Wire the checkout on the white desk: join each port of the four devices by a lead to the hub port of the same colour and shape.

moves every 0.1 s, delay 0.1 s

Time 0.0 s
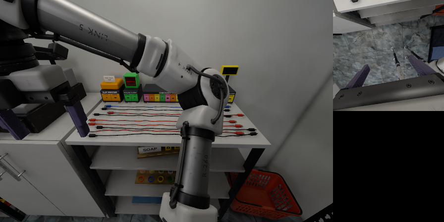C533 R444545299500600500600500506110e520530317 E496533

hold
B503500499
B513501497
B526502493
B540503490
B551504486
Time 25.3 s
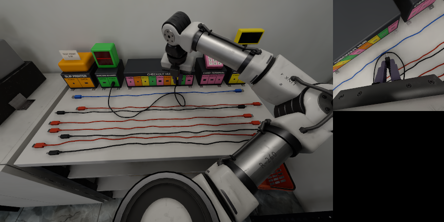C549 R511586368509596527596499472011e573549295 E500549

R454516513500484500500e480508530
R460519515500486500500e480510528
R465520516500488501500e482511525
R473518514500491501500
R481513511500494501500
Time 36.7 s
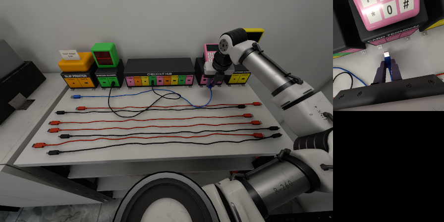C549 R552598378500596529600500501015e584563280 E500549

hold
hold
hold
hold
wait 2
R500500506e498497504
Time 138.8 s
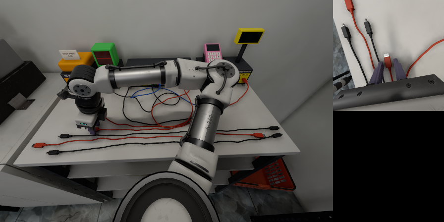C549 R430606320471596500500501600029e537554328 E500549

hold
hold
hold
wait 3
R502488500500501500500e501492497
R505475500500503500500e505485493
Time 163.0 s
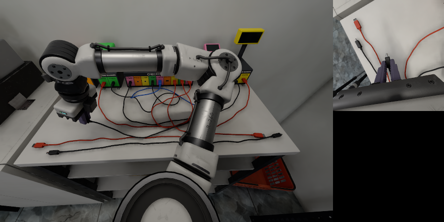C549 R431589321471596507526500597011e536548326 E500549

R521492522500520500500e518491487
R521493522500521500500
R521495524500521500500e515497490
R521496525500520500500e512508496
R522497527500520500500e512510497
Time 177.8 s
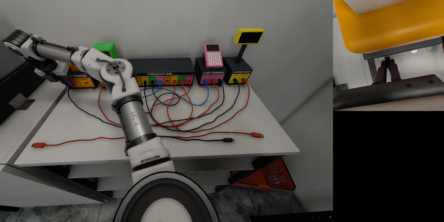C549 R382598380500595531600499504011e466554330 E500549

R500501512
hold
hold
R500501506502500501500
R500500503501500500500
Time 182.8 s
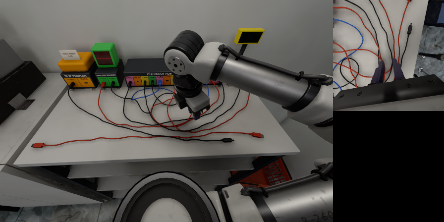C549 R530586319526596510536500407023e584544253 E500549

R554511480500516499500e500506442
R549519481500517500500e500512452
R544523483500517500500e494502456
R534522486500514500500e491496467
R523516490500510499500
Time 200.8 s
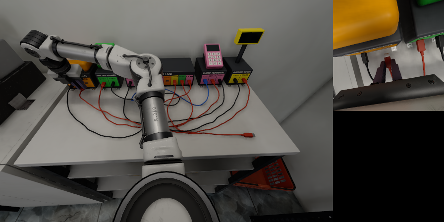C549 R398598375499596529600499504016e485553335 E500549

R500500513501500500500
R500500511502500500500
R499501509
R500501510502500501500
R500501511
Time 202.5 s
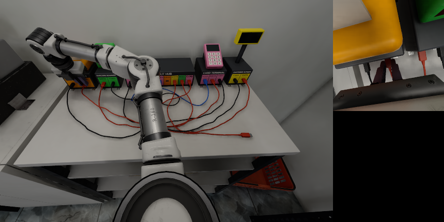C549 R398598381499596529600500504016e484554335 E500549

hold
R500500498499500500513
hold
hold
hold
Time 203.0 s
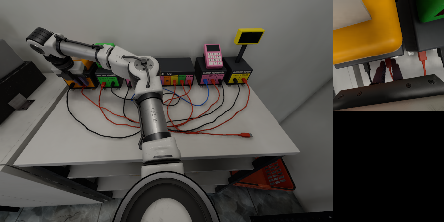C549 R398598381499596529600500504026e484555335 E500549

hold
hold
R501490493500504500500e500490497
R504480484500508500500
R516473475500512500500
R530475472500515500500
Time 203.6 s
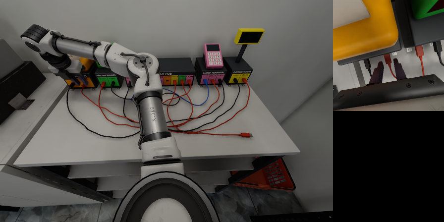C549 R399594378500596529600500499029e484551334 E500549

R545483475500515500500e540484499
R553492479499514500500e548487498
R558498482499513499500e552491497
R559500482499513499500e552494495
R558500482500513500500e552495492
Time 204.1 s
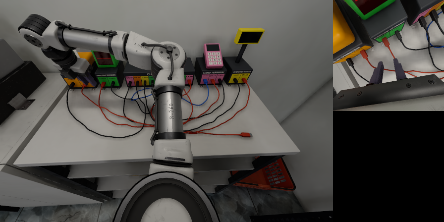C549 R423587365508596528596500474029e509544333 E500549

R559500482500513500500e552496489
R559500482499513500500e551495485
R559500482499513499500
R558500482499513499500
R558500482500513500500
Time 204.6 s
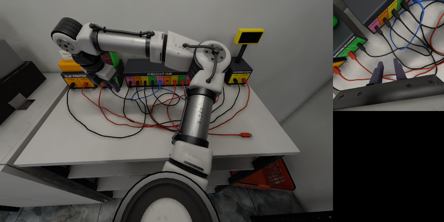C549 R452587356514596526588500453029e534542325 E500549

R559500482500513500500e549501473
R559500481499513500500e548501469
R559499481499513499500e546502467
R558499482499513500500e545506465
R558499482500513500500e544507461
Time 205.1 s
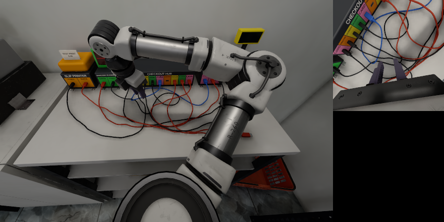C549 R480586346519596522576500435029e558544310 E500549

R558500482500513500500e541505456
R558500481500513499500e537493446
R558500482499513499500e533493443
R557499481499512499500e530501445
R557499481499512500500e526502442
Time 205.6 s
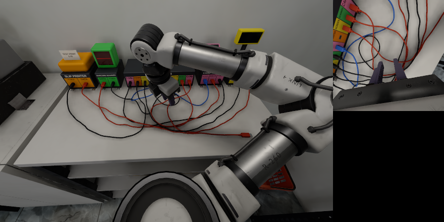C549 R506586338523596518561500421029e574543289 E500549

R557499482500513500500e520497438
R557499482500513500500e516501440
R557499481500513499500e513507444
R557500482500513499500e506499442
R557500482500513499500e502497444
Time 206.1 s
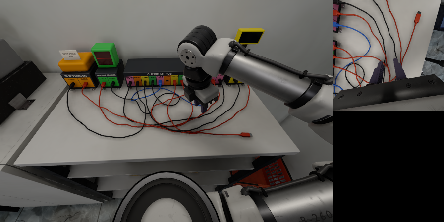C549 R538585328526596512541500409029e584545254 E500549

R556501481500513500500e501504451
R555506481500514500500e502513458
R555513482500516500500e496504460
R551519482499517500500e492496463
R545522483500517499500e493498471
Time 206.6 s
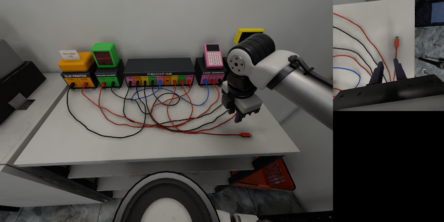C549 R563588319528596506520500402029e584548235 E500549

R534521487500515499500e498505482
R523518492500511500500e500506490
R511510496500506500500e500503496
Re500502498
hold
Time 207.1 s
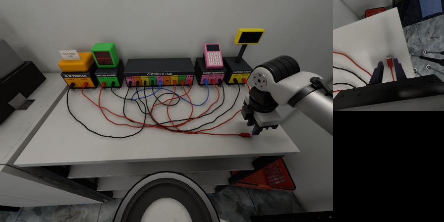C549 R579597313529596499497500400029e583548226 E500549

hold
R500500500
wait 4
R495510500
R490519501
R491523501
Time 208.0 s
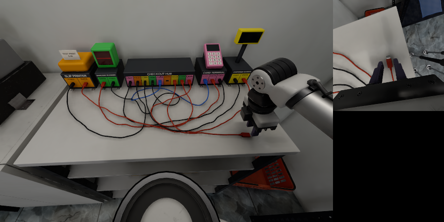C549 R577601313529596499497500400029e583550227 E500549

R496519501500501500500
R499512500
hold
hold
R500499500500500500471
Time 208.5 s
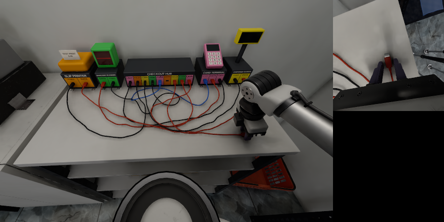C549 R576606313529596499496500400029e584552228 E500549

hold
hold
hold
hold
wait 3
R498489500500498500500
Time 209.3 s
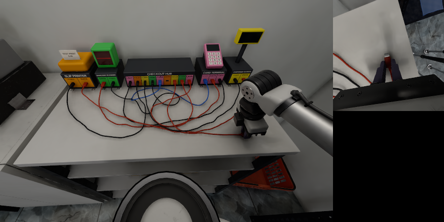C549 R576606313529596499496500400016e584552228 E500549

R495476501500496500500e496487500
R490465503500493500500e495483502
R485462507500489500500e496484506
R480469512500485500500e498489512
R476478517500483500500e501492517
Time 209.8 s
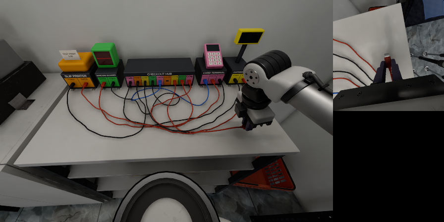C549 R570591316529596503511500401016e583546230 E500549

R474486519500481500500e502496521
R473490520500480500500e503498522
R472492520500480500500e503499523
R472492521500480500500e502498525
R472493522500480500500e502499526
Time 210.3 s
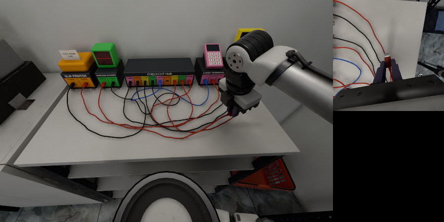C549 R558586325527596512541500409016e584545238 E500549

R471494523500480501500e501499527
R470496524500480501500
R470497525500480500500
R470499526500480500500
R469500528500480500500
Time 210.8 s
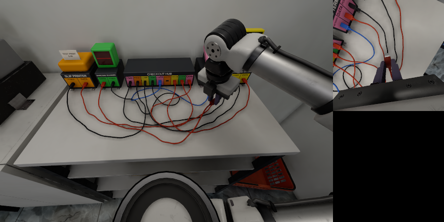C549 R542583338520596520572499431016e584544256 E500549

R469501529500480500500
R468502531500480500500e494501536
R468504532501480501500e492502536
R467505533501480500500
R467507534501480500500
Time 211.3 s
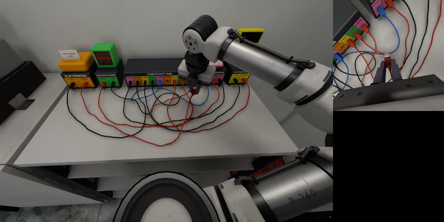C549 R526585354512596526591500459016e581545275 E500549

R466508536500480500500
R466511536500481501500
R467514535500481500500e485510537
R469519532501483500500e485511533
R472521529501485500500e486512529
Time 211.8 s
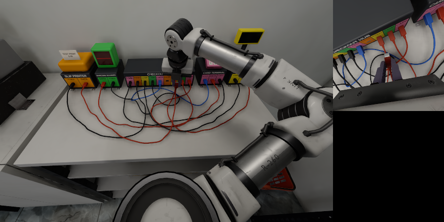C549 R511590370504596528599500489016e575549292 E500549

R478520523500488501500
R485515517500492500500
R492509508500496500500
hold
R500500500
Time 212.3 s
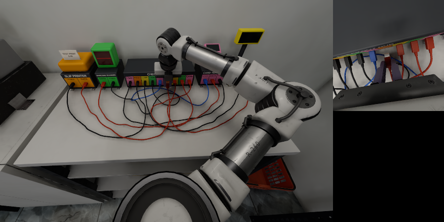C549 R502598379499596528600500504016e569554302 E500549

hold
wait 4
R500500506501500500500
R500500512
R499500514501500500500
R499501511502500500500
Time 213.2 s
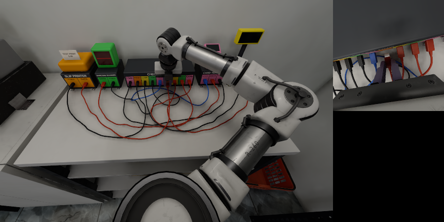C549 R502598382499596529600500504016e568555304 E500549

R500500510
R500500510502500500500
R500500512503500500500
R500501513
R500501511
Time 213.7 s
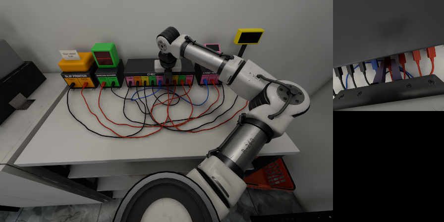C549 R502598385499595530600500504016e567556306 E500549

hold
hold
R500500506503501501500e501497498
R500500504502501501500
R500500501501500501500
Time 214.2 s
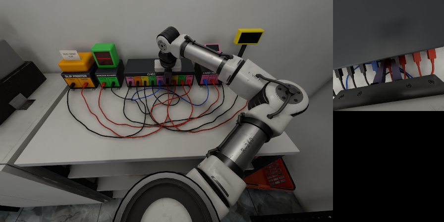C549 R502598385499596529600500504016e567555306 E500549

R500499499500500500500
hold
R500499499
hold
hold
R500499499499500500513
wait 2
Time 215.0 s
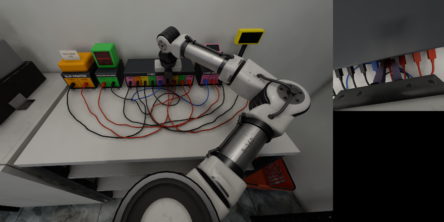C549 R502598385499596529600500504016e567555306 E500549

hold
hold
hold
hold
hold
R500491493
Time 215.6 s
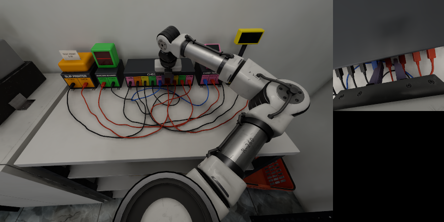C549 R502598385499596529600500504029e567555306 E500549

R501481485500500500507
R502471473
R502469464500500500526e510483478
R502472456e513483472
R502477451500500500529e514486470
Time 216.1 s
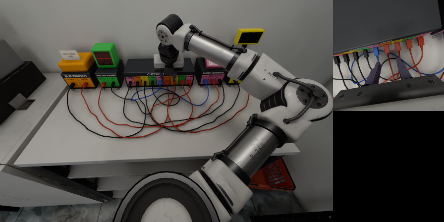C549 R502587373499596529600500504050e570550300 E500549

R502481450e515491470
R502484452500500500511e513493472
R502488462
R502492473
R501496486
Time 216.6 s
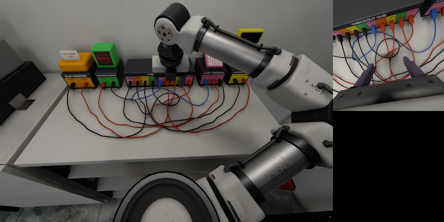C549 R503578351499595530600500504080e576545286 E500549

hold
hold
hold
hold
hold
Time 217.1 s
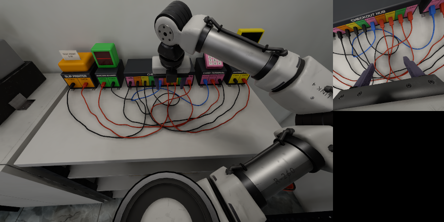C549 R504577349499596529600500504080e577545284 E500549

hold
hold
hold
hold
hold
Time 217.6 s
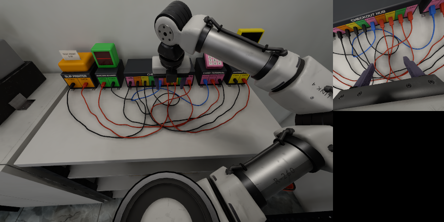C549 R504577349499596529600500504080e577545284 E500549

done
